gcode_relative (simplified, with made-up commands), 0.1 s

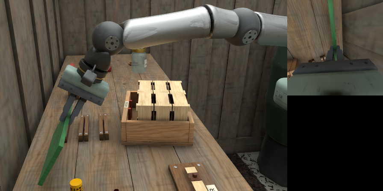R 865 177 122, 49 -1 -87, 87 -1 49, 9. Camera 780 827 437, -15 -92 -37, -99 16 1

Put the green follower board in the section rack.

G91 G1 X-5.7 Y-6.1 Z18.5 A0.3 B1.2 C-0.1 S0.0
